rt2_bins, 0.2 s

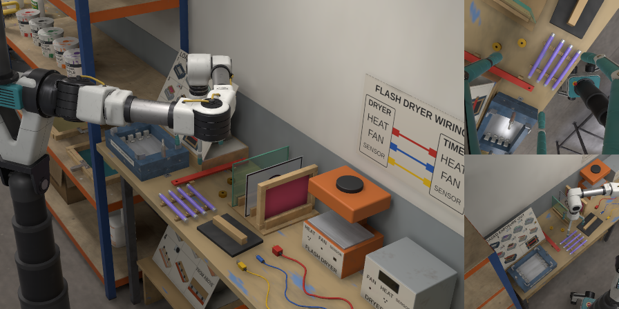R 378 -417 217, 0 0 -100, -82 57 0, 152, tips 0 -82 200, 71 41 200, -71 41 200. Base. Camera -1400 -1221 1331, 81 31 -50, 37 -93 1

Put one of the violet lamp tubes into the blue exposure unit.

0 128 127 111 128 128 128 61 128 134 128 123 125 128 132 125 128 128 128 128
